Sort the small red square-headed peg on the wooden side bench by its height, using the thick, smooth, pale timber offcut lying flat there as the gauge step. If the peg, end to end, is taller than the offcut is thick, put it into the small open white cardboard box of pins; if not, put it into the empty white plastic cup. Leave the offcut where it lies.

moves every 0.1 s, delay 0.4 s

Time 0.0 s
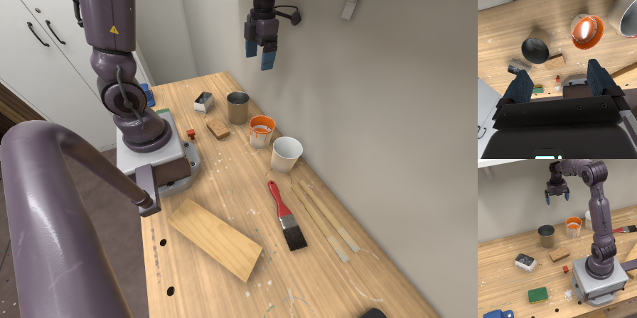C554 R516558391500600500542500409094e459481350

hold
R496503500500503500500
R491507499500507499496
R485512498501511498500
R480516497501515498497
R476518496501518498500
R475519496500519497497
R475519497500518497500
R476519497500518497497
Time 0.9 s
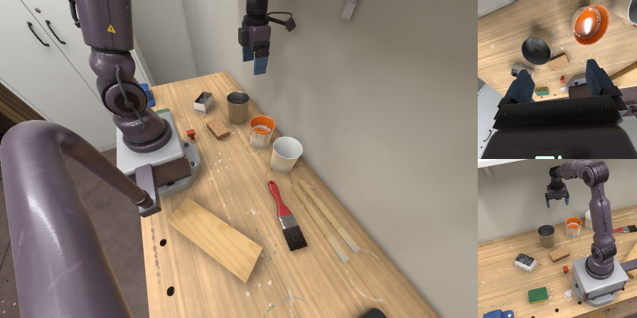C554 R511562390502600501530500404087e457480349

R476518496500519498500
R476519496500519498497
R476519496500518497500
R475519496499518497497
R475518496499519498500
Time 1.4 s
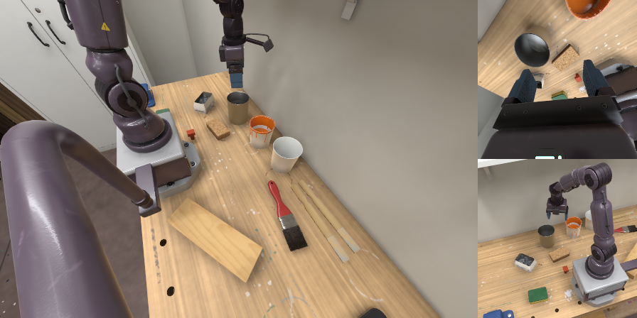C554 R498573388508600499494500400081e451478348

R475519496499519498497
R475519495499519498500
R475519495499519498497
R475519496498518498500
R475519496498518498497
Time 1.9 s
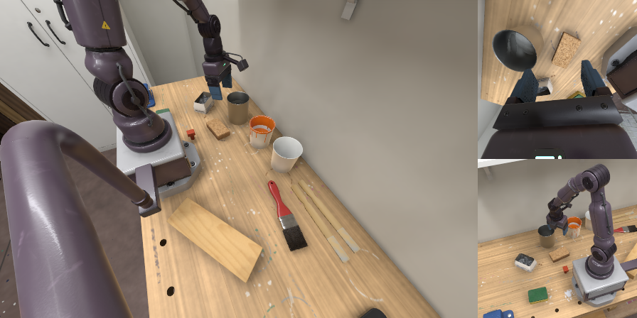C554 R484583386512599495460500409072e447478350

R475519496498519498500
R476519496498519498497
R476519496498519499500
R475518496498519499497
R474518496498519499500e496510521
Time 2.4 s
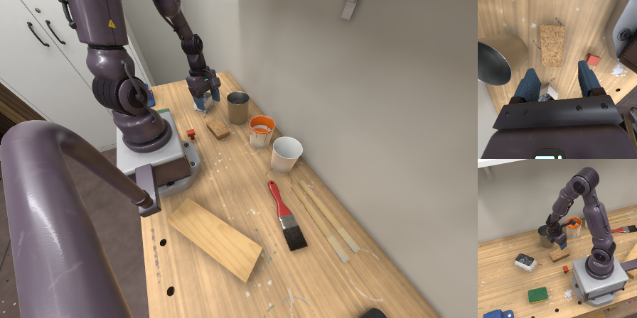C554 R470594383513598487430500428066e445480357

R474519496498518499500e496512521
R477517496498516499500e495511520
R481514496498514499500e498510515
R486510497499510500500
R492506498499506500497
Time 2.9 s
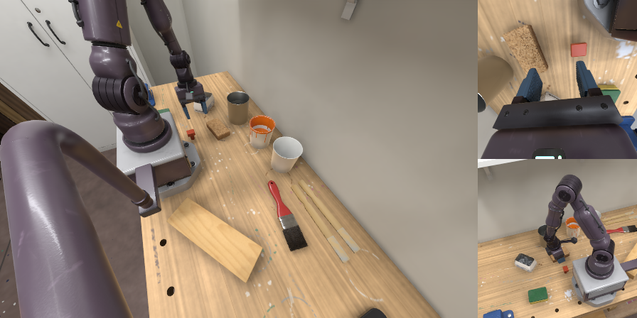C554 R456605381510597479409500458060e442485369

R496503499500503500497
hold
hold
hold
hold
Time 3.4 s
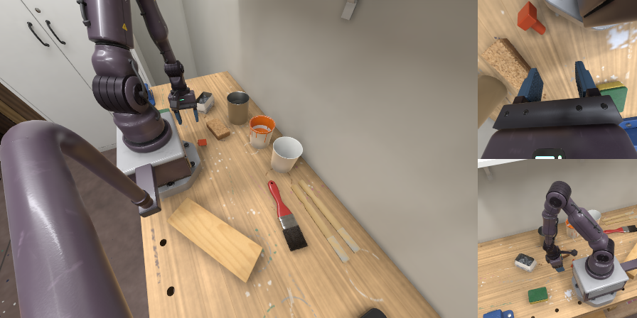C554 R448611380507596475403501476057e440490377

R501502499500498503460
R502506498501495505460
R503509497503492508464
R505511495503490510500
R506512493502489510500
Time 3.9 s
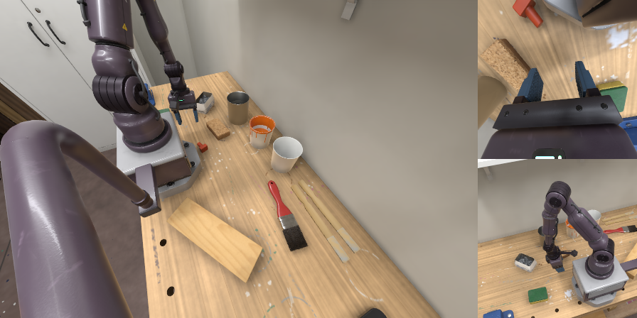C554 R448611379506597475403500476047e440490377

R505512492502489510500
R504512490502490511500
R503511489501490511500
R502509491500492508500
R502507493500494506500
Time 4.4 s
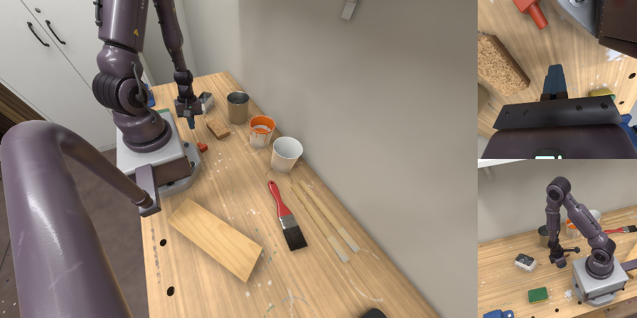C554 R450616377494598479410485460000e452494379

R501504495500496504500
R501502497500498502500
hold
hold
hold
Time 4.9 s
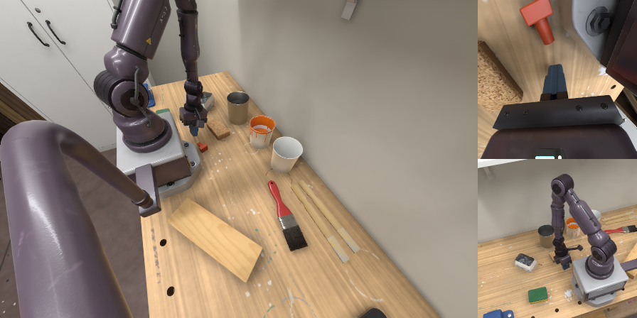C554 R452622372481596478420472446000e468500378

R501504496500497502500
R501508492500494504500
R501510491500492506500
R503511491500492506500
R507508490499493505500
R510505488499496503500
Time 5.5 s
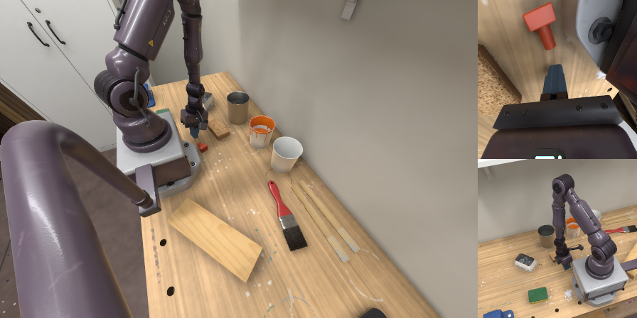C554 R452623370479595477424470443000e471502377

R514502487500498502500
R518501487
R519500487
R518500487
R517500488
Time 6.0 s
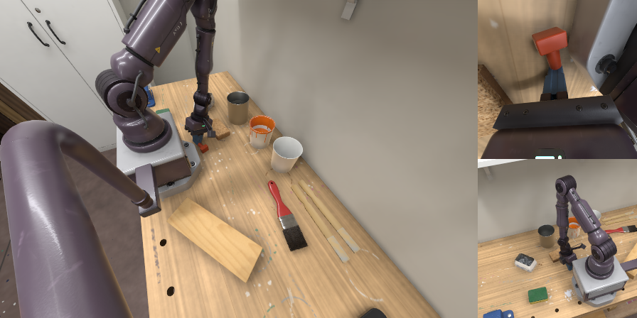C554 R456627364474593474434463435000e480508376

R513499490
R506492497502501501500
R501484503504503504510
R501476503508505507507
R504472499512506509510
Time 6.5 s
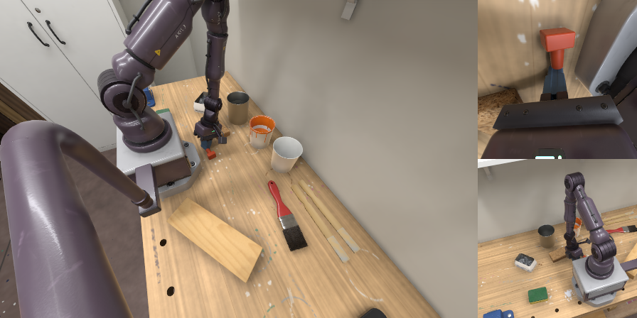C554 R466628357473593474435462434000e486508367

R508481493515506509500
R511492488516506508527
R513497486517505507500
R514498486517505506509
R513499487517505505500
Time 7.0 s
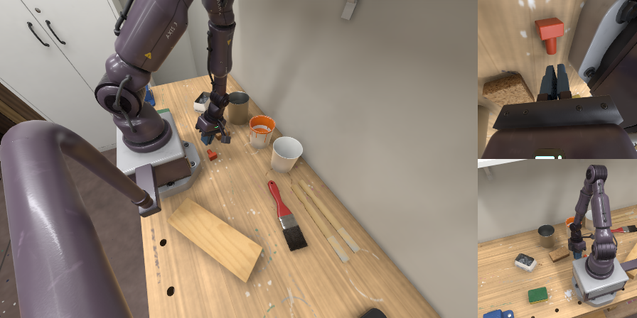C554 R468616357462592490433465434016e489500346

R512500488518503504505
R511501489518502503500e492517457
R509501490518502502503e492514468
R507501492516502501500e495510480
R505501494513501500500e499506491
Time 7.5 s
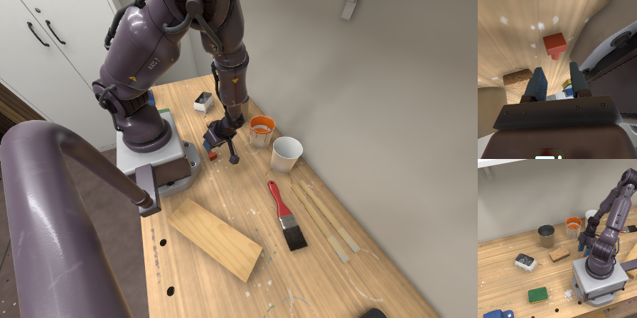C554 R475615350451584524431479431046e490505311

R504501496509500500500e501504497
R502501498505500500500e501502499
Re500501500
R500500500
hold
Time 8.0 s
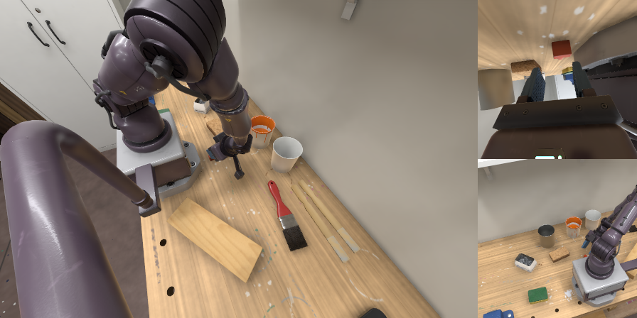C554 R479615345450572548429498430049e487512295

hold
R498502500501502501500
R495506501503505502500e502507497
R491510502504508504500e505511497
R489513504505509505500e507516495
R489515507504507503500e509518497
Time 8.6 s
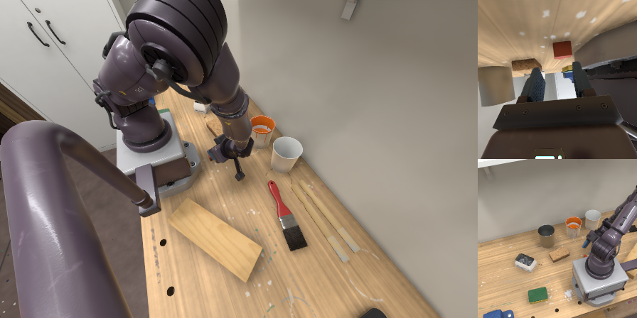C554 R479616345450570551429500430049e487512295

R491515509502504501500e510517502
R493511508e509512504
R496507505e506506504
hold
hold
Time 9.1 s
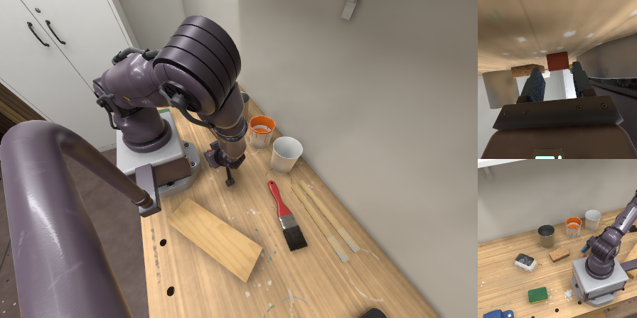C554 R474622347454563562420500440049e490520293

hold
R500500500500500500460
R500500500500500500460
R500500500500500500465
hold
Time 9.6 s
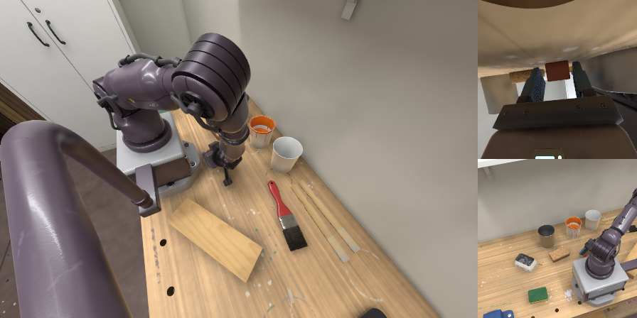C554 R473625349454563562420500441049e493523294

R500497500499501499500
R501493500496503497500e497484508
R501488498492505495500e494472515
R500484496488507493500e489464518
R504484493486509492500e485462520
R511487488486509492500e485464523
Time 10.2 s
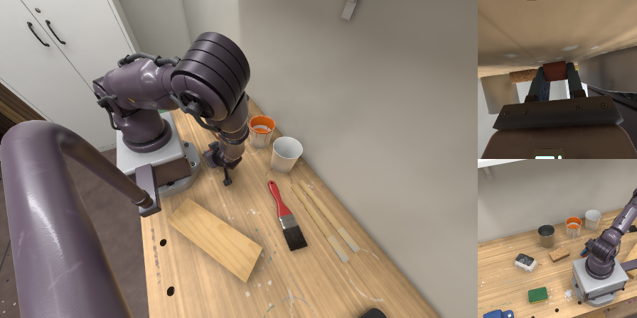C554 R473624349455564562419500441031e493522294

R517491482486508492500e486471522
R520495477485508493500
R519499473485509494500
R517502469485509494500
R514504468484509494500
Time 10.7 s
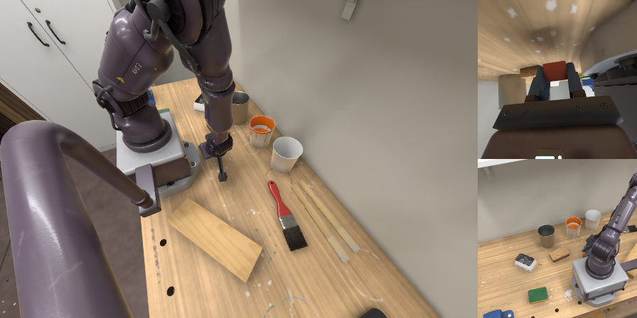C554 R475617346473581551412500453031e487504304

R511504467484509495500
R509503468484509496500
R508503469484509496500
R506504471483508496500
R504503473483508497500
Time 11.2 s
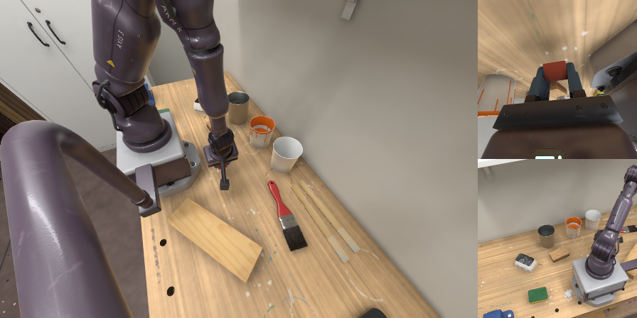C554 R485616330491595528405500469031e481495311

R503503476484509498500
R502503479484509498500
R500502482483509499500
R497501484483509500500
R495501486483509500500
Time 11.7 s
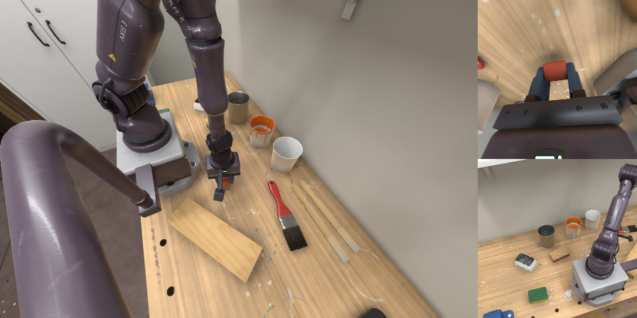C554 R489618313500600498401500485031e483495317

R492502487483508500500
R489503488484508501500
R486504489485509502500
R486506490486508502500
R488508493489506502500
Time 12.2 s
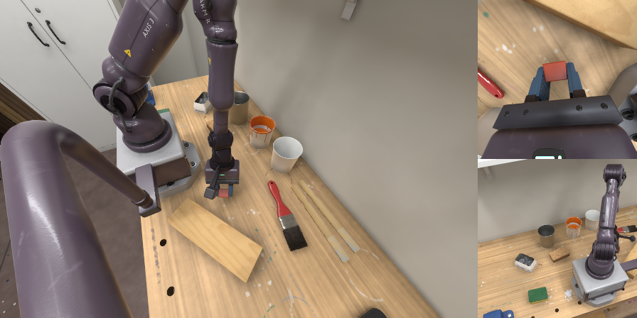C554 R489619304499594467400500503031e490499331

R491508495492504502500
R495506497495502501500e507512503
R499503499498501500500
hold
R500500500500500500500
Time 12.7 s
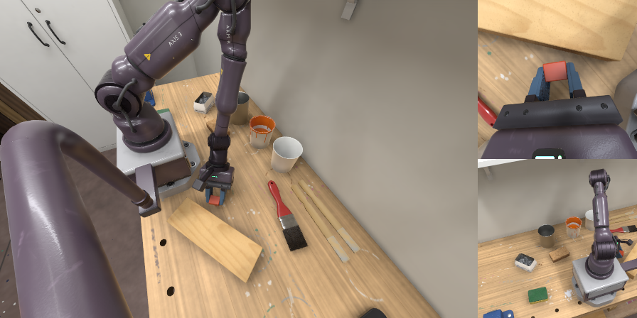C554 R482622298490582444402500518031e497510344

hold
hold
R503490506500499500500
R507481514501498500500
R514482529503493500500
R518488543505488500500
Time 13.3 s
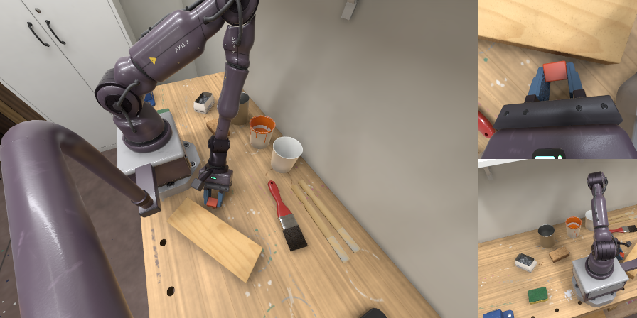C554 R481624297488579440402500520031e499514345

R516492551506486500500
R511494553507486500500
R505495554507486500500
R500494555507486500500
R495494555507485501500
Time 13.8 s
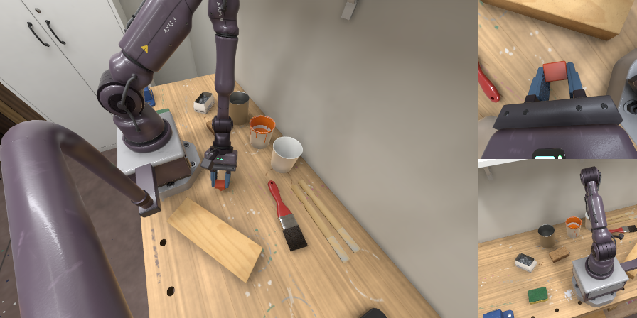C554 R487616312496582443400500506031e490503352

R490495554507485501500
R485494553508484502500
R482494551508483503500
R480494548507483503500
R480493546507483503500
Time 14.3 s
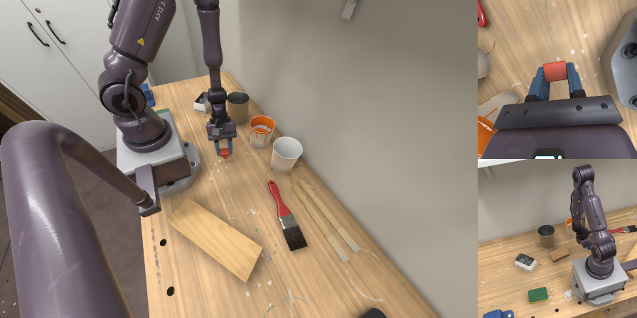C554 R487613342510589455402500478031e479495359

R482493548508483504500
R484494551507483505500
R486494553506484505500
R486493554506484505500
R485493554506483506500
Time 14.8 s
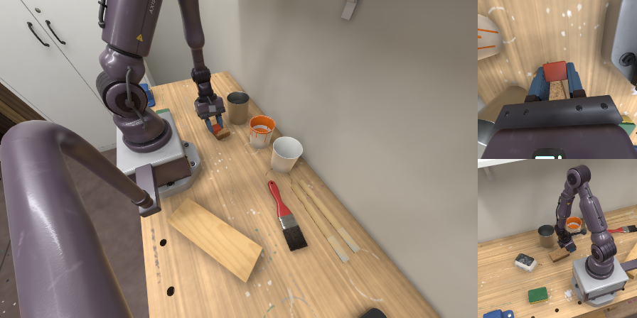C554 R476609370517595472414500448031e469491363

R483493553506483506500
R482493552506483506500
R481493552505483507500
R480493552504484507500
R480495550504484506500
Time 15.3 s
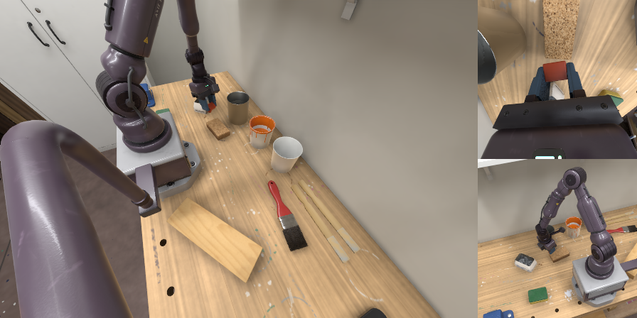C554 R468605399513598488435499424031e469492366

R483503540503487505500
R488510528502491504500e502519518
R494512515502495503500e500513513
R498511505
hold
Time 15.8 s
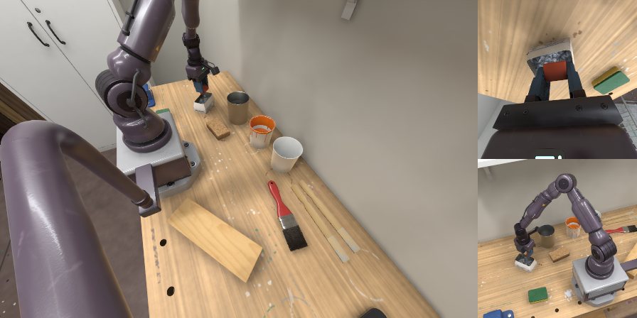C554 R457602427503600498462500407031e473501375

R501502499
hold
hold
R501508500
R501517499
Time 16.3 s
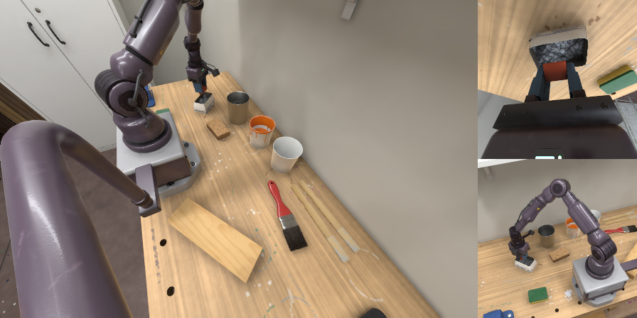C554 R454606433500600500468500405031e474507381

R501523499
R501524500500501500500
R500522500
R500519500
R500513500
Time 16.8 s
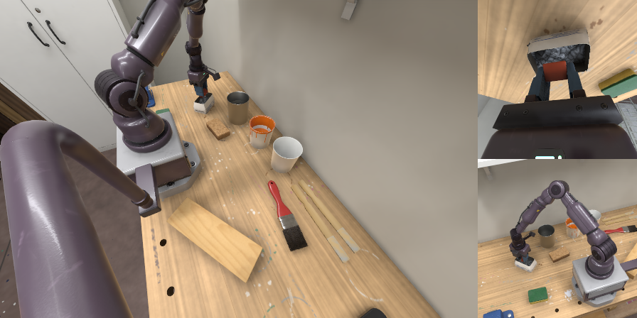C554 R455612433500600500468500405031e474509382

R500508500
hold
hold
R500500500
hold
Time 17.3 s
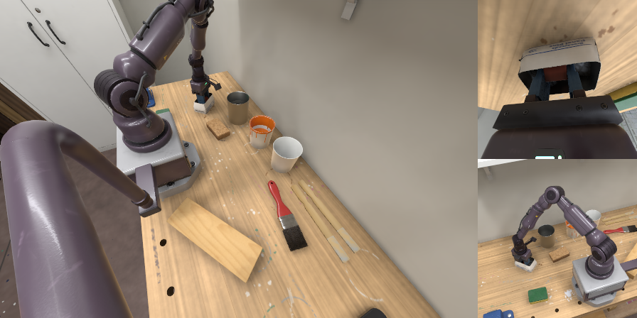C554 R455622432500600500467500406031e475516387

R500500500500500500512
hold
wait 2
R500498500
R500488500
R500476499500500500514
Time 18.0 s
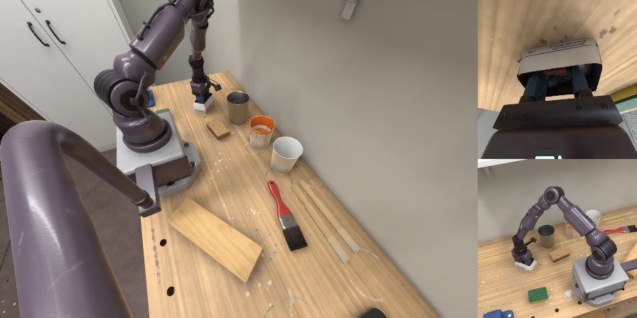C554 R455622433500600500467500406043e475517387

R500463497
R499455494500500500518
R498458492
R498467492499500500505
R499478494
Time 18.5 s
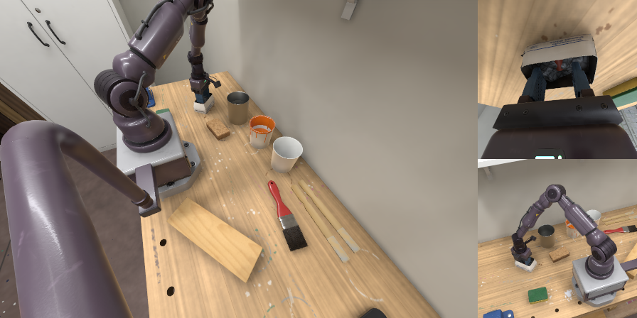C554 R455617432500600500467500406057e475513385

R500488497e495491494
R500495499e496495498
hold
hold
hold
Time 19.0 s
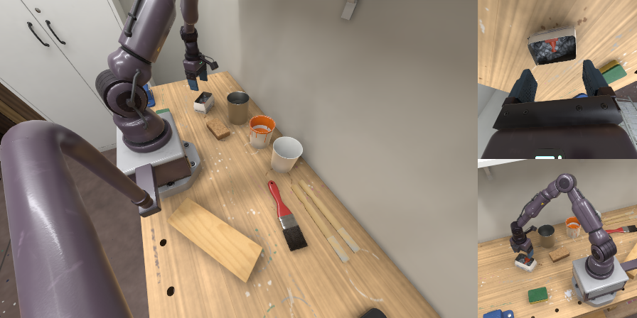C554 R454597429500600500467500406080e474501374

hold
hold
hold
hold
hold
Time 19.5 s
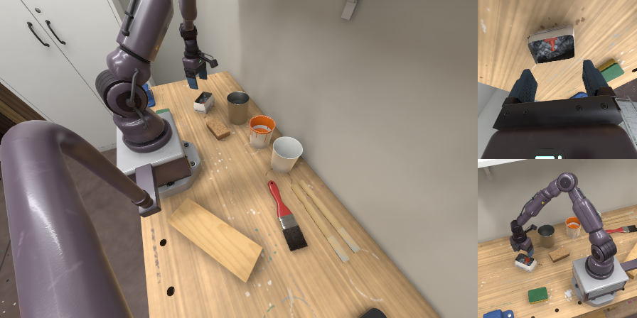C554 R454596429500600500467500406080e473500373

hold
hold
hold
hold
hold
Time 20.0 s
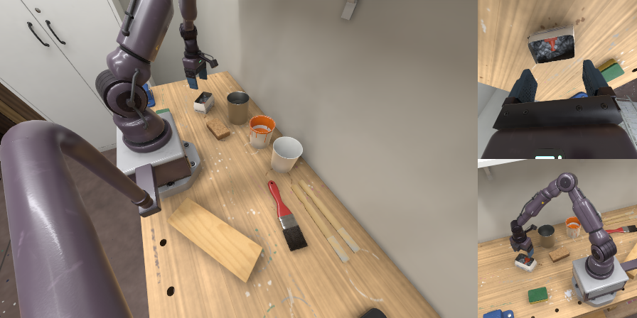C554 R454596429500600500467500406080e473500373

done
